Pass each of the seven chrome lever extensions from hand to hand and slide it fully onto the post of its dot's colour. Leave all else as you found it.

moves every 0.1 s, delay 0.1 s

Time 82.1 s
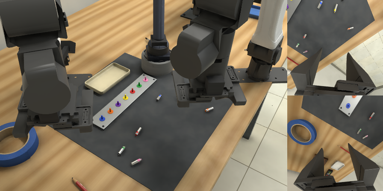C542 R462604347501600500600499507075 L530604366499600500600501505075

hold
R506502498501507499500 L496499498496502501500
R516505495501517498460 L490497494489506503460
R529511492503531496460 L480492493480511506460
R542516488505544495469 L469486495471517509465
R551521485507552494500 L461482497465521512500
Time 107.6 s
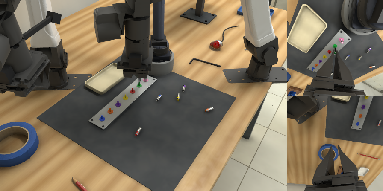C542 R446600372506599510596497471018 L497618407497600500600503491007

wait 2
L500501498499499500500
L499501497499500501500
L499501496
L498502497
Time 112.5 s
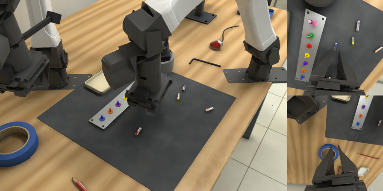C542 R446600372506599510596497471018 L510626392504599517591503458023

L497511502500501501500
L498511503500500500500
hold
L499505502
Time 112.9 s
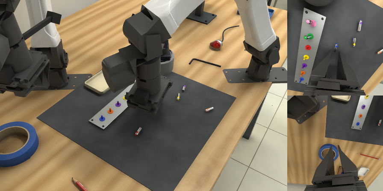C542 R446600372506599510596497471018 L509628393504599516590503457023

hold
L499502501500500500478
hold
hold
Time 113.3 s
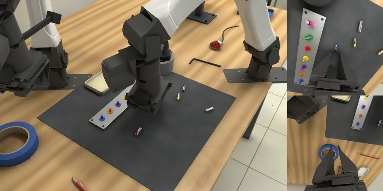C542 R446600372506599510596497471018 L510629393505599516590503457012

hold
hold
hold
R511499496494499499500 L505490504503497499500
R524498492487497498500 L512477506507494498500
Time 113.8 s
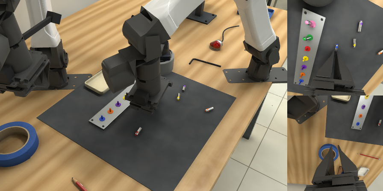C542 R446600372506599510596497471018 L509629393505599516590503457007

R542496488476493497500 L522463506513486499500
R557493485467490497500 L532453506519478500500
R568491486461487497500 L540451505524469500500
R574490488457486496500 L542453505528464500500
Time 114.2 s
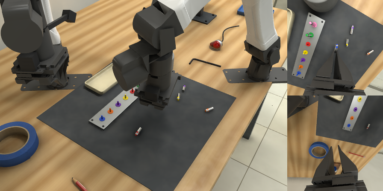C542 R458599371508599490599490486018 L515620392501597525595507469007

R576489492456487495500 L533459502530460500500
R577489497454487493500 L519464498531458500500
R578489505454487492500 L499471493531456501500
R578490513454486490500 L481477488530455502500
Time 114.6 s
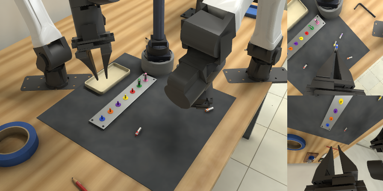C542 R481597375520588458598486517018 L526610389487588546599510509007

R580492521457483489500 L466484484529457502500
R578495526461482489500 L458489481526461503500
R564501521470483492500 L463493485520471503500
R548506514480487495500 L473497491
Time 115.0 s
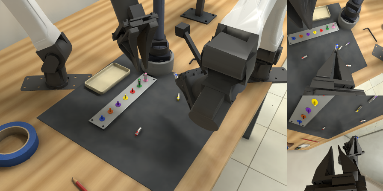C542 R503599386538568437588493546018 L520606385467575557588504547007

R529506504488492497500 L483498496507490502500
R516505498494497499500 L491499499504495501500
hold
hold
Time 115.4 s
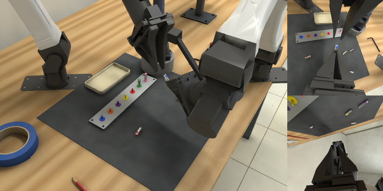C542 R511602388545559433584497554018 L515606384459570559583501556007

hold
hold
hold
R505498495499499498500
R508497493498499497500
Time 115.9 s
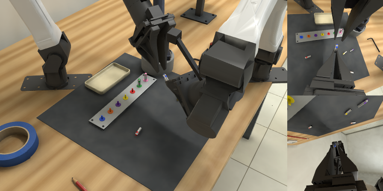C542 R512602388545559433584497554018 L515606384459570559583501556007

R510499491499499496500
R510502492499499497500
R509504493
R508505494500499499500
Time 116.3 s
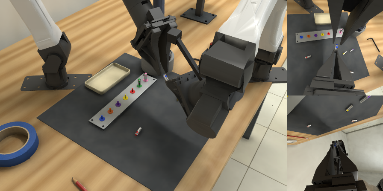C542 R513602385546557432585496553018 L515606384459570559583501556007

hold
R504502497
R503502499
R502502500500499500500
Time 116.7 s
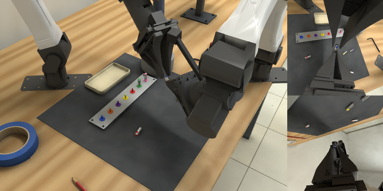C542 R514603384546557432585496553018 L515606384459570559583501556007

hold
R502500501500499500482
R502500500
hold
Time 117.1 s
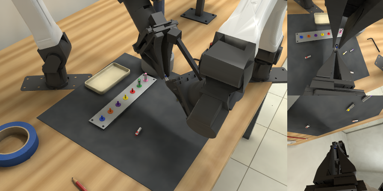C542 R514603384546557432585496553007 L515606384459570559582501557007

hold
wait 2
L498500499501499501511
hold
hold
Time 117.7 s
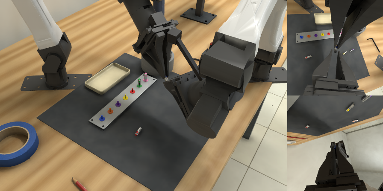C542 R514603384546557432585496553007 L515606383459570559582501557018

hold
R499499502500500500500 L501499499500501500500
R494498504501500502500 L508499497499503500500
R486501507505498506500 L519500496495509499500
R476507510512492513500 L533503497489516497500
R465514510520487519500 L545506500483523494500
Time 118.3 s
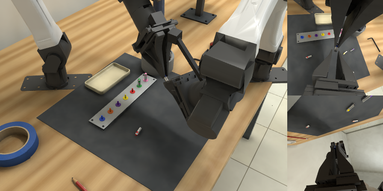C542 R514603384546557432584496554007 L516605382459570559583502556018

R454520507527483525500 L553507506480528493500
R446522502532482528500 L549504509480527493500
R442523499534481529500 L538502511
R440521498535482529500 L525501509491513496500
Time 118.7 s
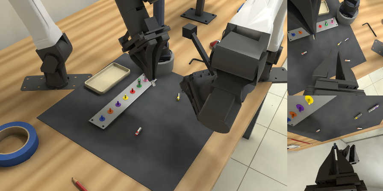C542 R504605382539575446582499558007 L527606382472580553592506539018

R440520499535482528500 L515501505495507497500
R442520497535484525500
R445521494533486523500
R455522494528490518500
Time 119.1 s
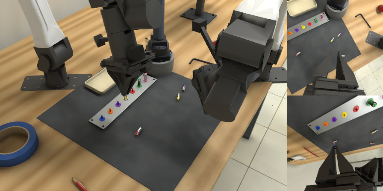C542 R488611376520595475577501564007 L532606385480585549595506529018

R468521496521494513500 L502500501
R481518499513497508500
R491512501
R497507501
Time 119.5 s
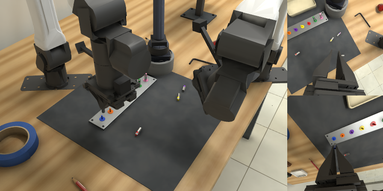C542 R476618373504600499575498566007 L533607385481585549596505529018

R500504501502499500500
hold
hold
hold
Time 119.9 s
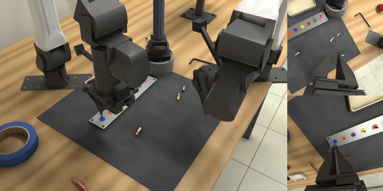C542 R475620373502600501575498566007 L533607385481585549596505529018

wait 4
R502501498499499499500
R502502498
R502503498
R502505498
R501505498
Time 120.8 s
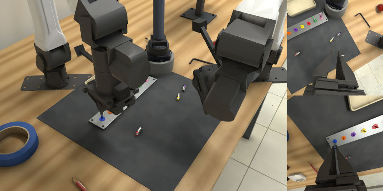C542 R476620373502600501575497567007 L533607385481585549596505529018

R502507498
R502508498
R502508499
R501508500500500500500
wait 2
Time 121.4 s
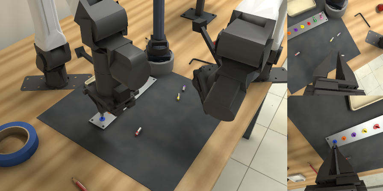C542 R476621373502600501575497567007 L533607385481585549596505529018

R500501499500500500500
R500495500501500500500
R499494500
R500494500500500500500
R499496500
R499499500500499499500
R499500500
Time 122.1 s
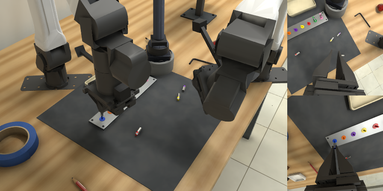C542 R476620373503600501575497566007 L533607385481585549596505529018

hold
hold
hold
hold
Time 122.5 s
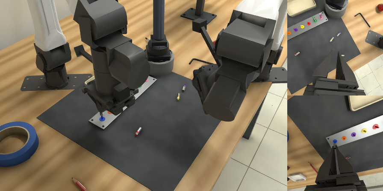C542 R475620373502600501575497567007 L533607385481585549596505529018

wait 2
R500499501501499500500
hold
R501500501
R502501500
R503503500501500499500
R503505499500500499500
R504506499
R503508499
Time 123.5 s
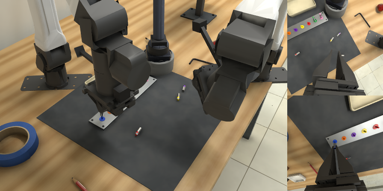C542 R476621373502600502574497567007 L533607385481585549596505529018

R502508499
R502507500500500499500
hold
hold
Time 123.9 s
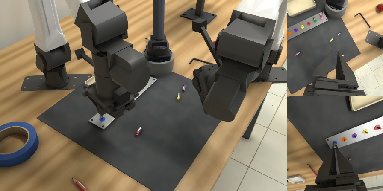C542 R476623373502600502574497567007 L533607385481585549596505529018

hold
hold
R502504498
R503507497499500499500
R502509498499501499500
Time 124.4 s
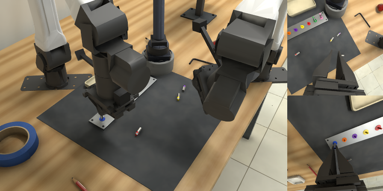C542 R476623373502600502574497567007 L533607385481585549596505529018

R501509500
R501506500499501500500
hold
R501504499500501500500
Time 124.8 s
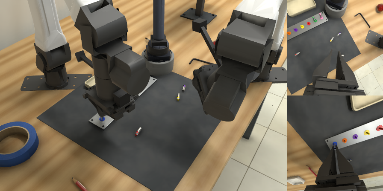C542 R476624374502600501574497567007 L533607385481585549596505529018

R501502499500501500518
R501501500
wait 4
R498495502501501501500
R496489503502500502500
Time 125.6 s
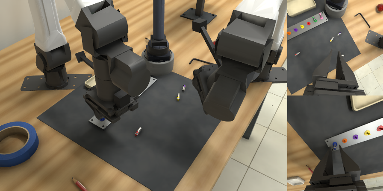C542 R476625374502600502574497567025 L533607385481585549596505529018

R496480504501501502500
R497475505498503501493 L501501500498502500500
R501475509490508498500 L498508500493504499500
R505479515481513496500 L495517502486508499504
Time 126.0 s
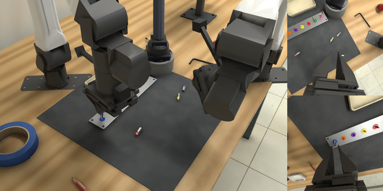C542 R476620374503600500574498567018 L533607385481585549596505528018

R505483529471518494500 L490528509478514498500
R503487540464521492500 L487536517471520497500
R501488545461520490500 L484541525469524497500
R500489544462517488500 L484542528470524498500
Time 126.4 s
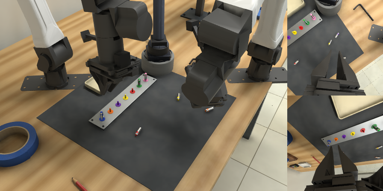C542 R478614385510596476578508562018 L531613392490592538599506511022

R500491536471509491500 L487537525476520499500
R499494526480502494500 L492530519483515500500
R498496512488501498500 L495522509490508500500
R498497503493501499500 L498515503495503499500
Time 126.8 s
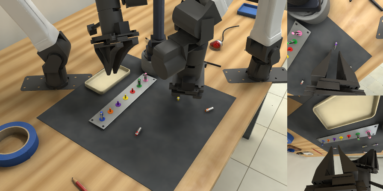C542 R480612399518586452579516560018 L529623403499598521599504487022

hold
hold
R498499498
hold
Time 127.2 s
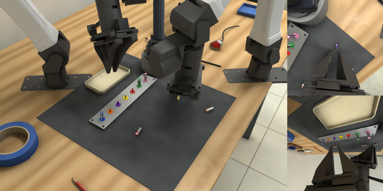C542 R480611399519584449579518559018 L528625403500598518599503485022

L500502499
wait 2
L498506497498501501500
L497511495497503502500
L499513496498504501500
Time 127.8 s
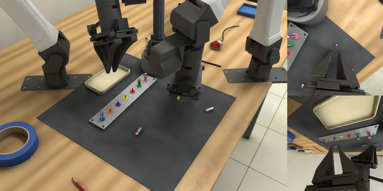C542 R479611399518584449579518559018 L528626403500598518599503485022

L501512497
L501508498499503500500
L501505499
hold
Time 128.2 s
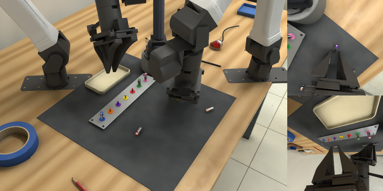C542 R479611399518584449579518559018 L528629403500598517598503482022

L501503499499501500478
hold
hold
hold
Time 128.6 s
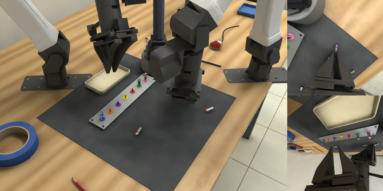C542 R479611399518584449579518559018 L529629403500599517598503482007

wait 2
R501494487496497499500 L505490503504499499500
R502487475493493496500 L509477506509497498500
R506478460490491491500 L509462504516490501500
R511471451487491485500 L507453500523483504500
R520466449485497479500 L503452492529473505500
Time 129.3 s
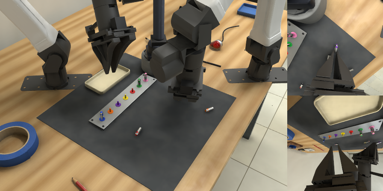C542 R479609395522582447580516558018 L529625402499598521599504486007

R530464454484503474500 L496454485533466505500
R546466468484508470500 L483459479536461505500
R561471484484511468500 L470464475537459505500
R576478502485509469500 L458469473536460505500
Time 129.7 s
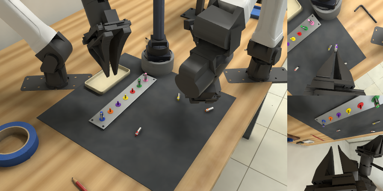C542 R484601382536569437583506555018 L529613395485590541598509517007

R583485514487506471500 L453474471532464506500
R573495515490502479500 L459482476524473505500
R555503511493500487500 L471489482516482504500
R534505502496500493500
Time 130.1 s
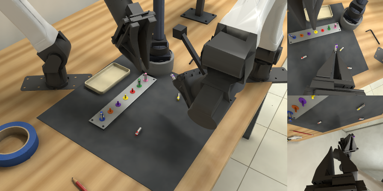C542 R504599386548553430584497555018 L518608385464575556586504550007

R517505497498500497500 L491496496
hold
hold
hold
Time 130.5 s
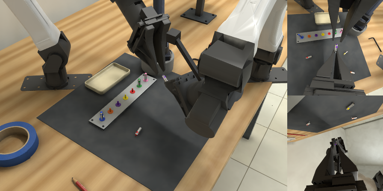C542 R511601386550549428584495555018 L515606383458570558582502557007

R502500499499500500500
hold
L498498500
hold
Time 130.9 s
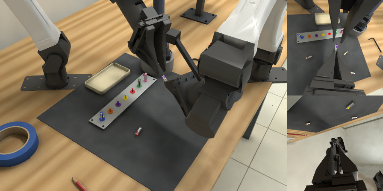C542 R512602386550549428584495555018 L514606383458570558582502557007

hold
R506499497499499498500
R511500495499498497500
R509504493499498498500
R507507494499499500500
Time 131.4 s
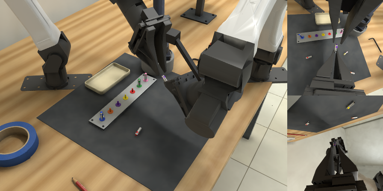C542 R512602385550548428584495554018 L514606383458570558582502557007

R504506496
hold
R502502500
R502501501500499500482
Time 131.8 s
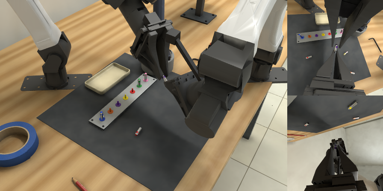C542 R513604383549548427584496554018 L514606383458570558582502557007

hold
hold
hold
hold
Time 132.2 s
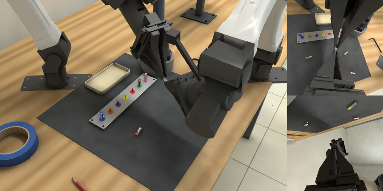C542 R513604384550548428584495554006 L514606383458570558582502557007

hold
L499498500501499500511
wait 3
R498500501 L502499499501501500500
R493500504501501502500 L508500497500503500500
